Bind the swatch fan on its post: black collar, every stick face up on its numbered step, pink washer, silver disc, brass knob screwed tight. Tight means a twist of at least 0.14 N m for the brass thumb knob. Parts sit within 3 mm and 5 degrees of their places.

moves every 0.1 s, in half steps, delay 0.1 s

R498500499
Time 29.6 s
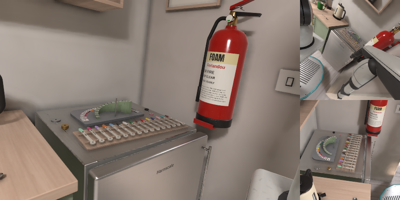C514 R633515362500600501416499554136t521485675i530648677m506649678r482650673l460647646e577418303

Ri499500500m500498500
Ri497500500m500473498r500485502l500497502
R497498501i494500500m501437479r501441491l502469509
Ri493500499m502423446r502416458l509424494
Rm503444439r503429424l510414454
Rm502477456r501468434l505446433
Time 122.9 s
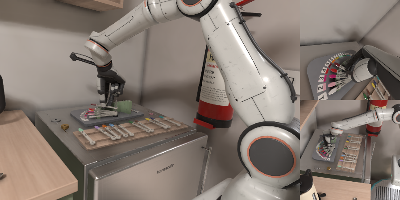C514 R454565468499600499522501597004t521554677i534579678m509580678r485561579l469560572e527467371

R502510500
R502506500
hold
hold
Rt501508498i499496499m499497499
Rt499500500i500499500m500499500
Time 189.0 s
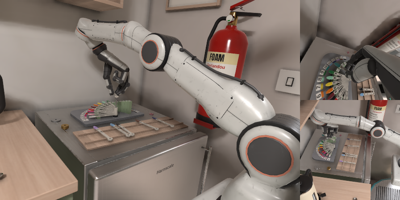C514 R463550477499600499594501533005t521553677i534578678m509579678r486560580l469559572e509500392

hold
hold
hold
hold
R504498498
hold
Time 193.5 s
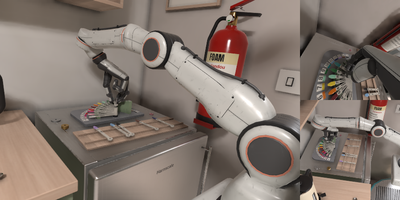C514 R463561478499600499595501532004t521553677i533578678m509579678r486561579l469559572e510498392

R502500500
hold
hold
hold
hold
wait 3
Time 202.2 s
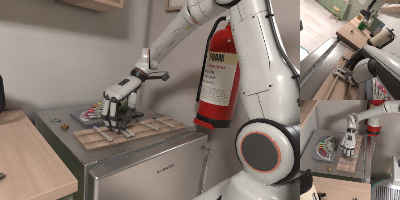C514 R478571423499600499424498435012t521550677i533583678m509583678r486557594l470555585e548459371

R509498507
R509498505
R509498505
hold
R502500498
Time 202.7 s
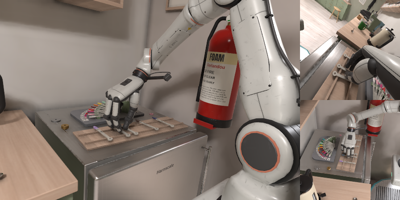C514 R480571424499600499424498435012t521550677i533583678m509583678r486557594l470555585e548459372

R496502496
R496504496
R498506496
R500506496
R500504498t500503500i500498500m500498500
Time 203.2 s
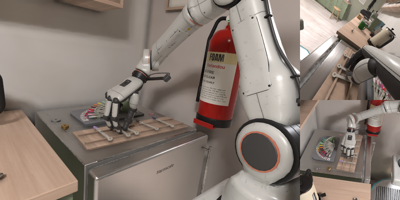C514 R480572424499600499424498435012t521550677i533583678m509583678r486557594l470555585e547459372

R500502498t500505500i500496500m500495500
Rt500505500
R502500498t499500500i500496500m500495500
Rt500504498i500499499m500499499r500500499
Rt501509497i499498499m500498498r500500497l500500497
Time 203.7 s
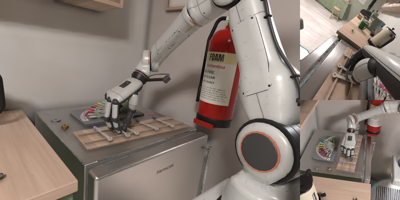C514 R479573424499600499424498435007t521551677i534580678m509580679r486557594l470555585e547459372

Rt502514495i499497498m500497497r500500496l501500496
Rt501512497i499496499m499495498r500500496l501501496
Rt501511497i499495498r500500496l501501496
Rr500500496l501501496
Rr500501496
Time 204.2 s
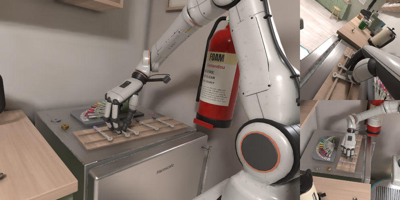C514 R480573424499600499424498435005t522554676i533581678m508580678r486557588l470557579e547459372

R500498500r500501496l500501497
R502488500r500501496l500501497
R502476500
R501456510500504500500r499501497l500501497
R501440524500508500500
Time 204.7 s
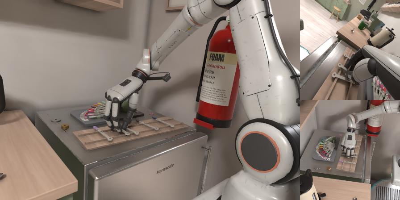C514 R480569424499600499424498435005t522554676i533581677m508580678r486558583l470558575e548458371

R500428548500516500500r499502498l500501498
R500426570500522500500
R500426587500526500500
R499432595500530498500r500502499
R500452607500534498500
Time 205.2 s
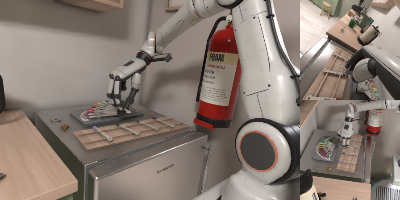C514 R479550441498600499414498450005t522554676i533581677m508580678r486560580l469559573e550460375

R498474617502538500500
R498492619502538500500
R499500611504534500500
R499506593504528500500
R499508574504524500500
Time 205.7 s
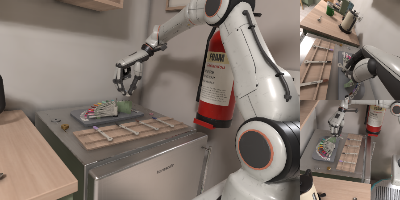C514 R478545471500600498402499480005t522554676i533581677m508580678r486561580l469559572e547470390

R499514544504516502500
R500518516
R502512502
R500504500504500500500
hold
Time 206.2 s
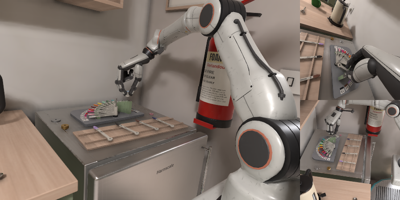C514 R478549480499600499401498489005t522554676i533581677m508580678r486561580l469559572e547472393

hold
Rt500510497m500495497
hold
hold
hold
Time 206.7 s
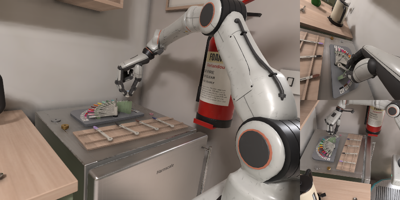C514 R478549480499600499401499489005t521554676i533580677m509580677r486561580l469559572e547472393

hold
R475498493500496500500t500513496i499494499m500494498
R451500486500492500500i499494498
R446502484t501514495
R457502487i499494498m499493497
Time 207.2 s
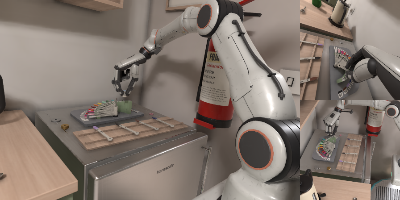C514 R471549478499600499401499486005t521554676i533580678m509580678r486561580l469559572e543474394

R473500491
R487502494
R496502496
R498504498
R500504498
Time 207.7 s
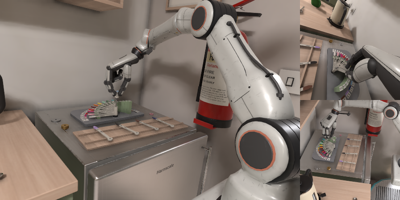C514 R466550477499600499401499486000t522562673i533577677m508575676r486561580l469559572e542475394

R500506498m500498499
Rt500492503i501502501m501502502r500496514l501496512
R502500500t500495503i501499501m501500502
Rm501499502l501498510
R502498498t500496501i500502500m500504500
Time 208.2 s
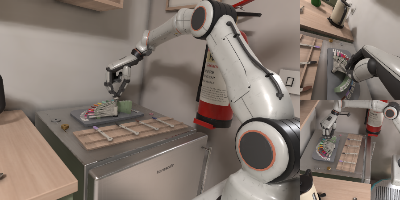C514 R465551477499600499401499486000t521557676i534577678m509576677r486557592l470555583e541475394

R500496498t500491500i500509500m500509500
R500494498
R500492498t500494500
R502488498
R502482498m500501500
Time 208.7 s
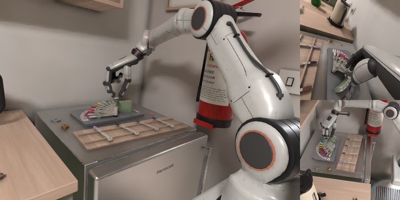C514 R465550477499600499401499486015t521548676i534585678m509585678r486557594l470556585e542475394

R502476496
R509478479
R519486454500502500500
R527492439
R530494435500504498500
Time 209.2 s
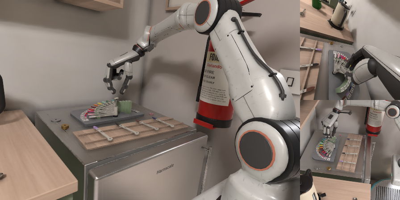C514 R468546470499600500401499487016t521548676i534585678m509585678r486557594l470556585e545467386

R524500448
R514504465
R508506485
hold
hold
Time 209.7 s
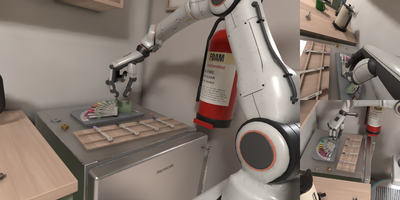C514 R472547461499600500401499488016t521548676i534585678m509585678r486557594l470556585e548462379

R500498498500500500500
R500500498
R502504498
R502508500
R502508498
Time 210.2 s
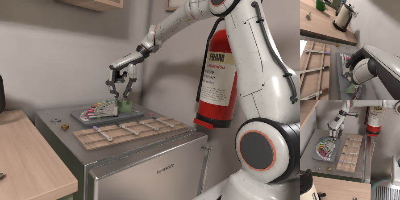C514 R472548461499600500401499488016t521548676i534585678m509585678r486557594l470556585e548462379

R502508496
R503506494
R502506496
R502506496
R503508494
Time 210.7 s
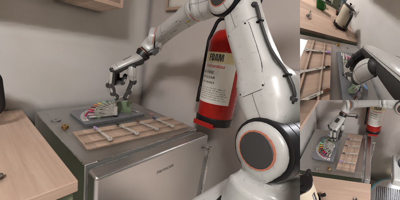C514 R473550460499600500401499488016t521548676i534585678m509585677r486557594l470556585e548462379

R503510494
R500512496
R500496498m500501501
R502486500
hold
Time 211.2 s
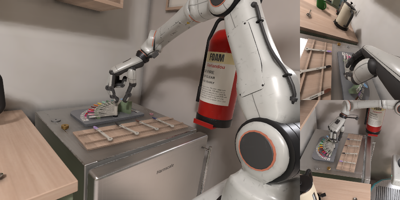C514 R472551460499600500401499488016t521548676i534585678m509585678r486557594l470556585e548462378

hold
hold
hold
R500498496t500497500i500503500m500503500
hold
hold
